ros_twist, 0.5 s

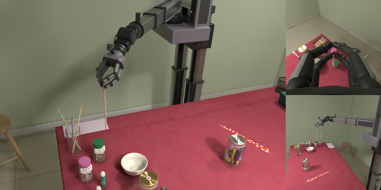R 709 725 1154, 59 58 -56, 71 -70 3, 0, tips 18 -8 146, 18 5 146, -18 10 148, -18 -9 147. Camera 901 1667 1648, -31 -81 -50, -94 35 3

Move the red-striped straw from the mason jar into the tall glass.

twist: {linear: {x: 0.201, y: -0.111, z: -0.007}, angular: {x: 0.01, y: 0.05, z: -0.18}}
gripper: {position: 0.000}
thumb: {thumb_x: 0.000, thumb_y: 0.000, thumb_z: 0.000}
index: {index_x: 0.000, index_y: 0.000, index_z: 0.000}
middle: {middle_x: 0.000, middle_y: 0.000, middle_z: 0.000}
ring: {ring_x: 0.000, ring_y: 0.000, ring_z: 0.000}
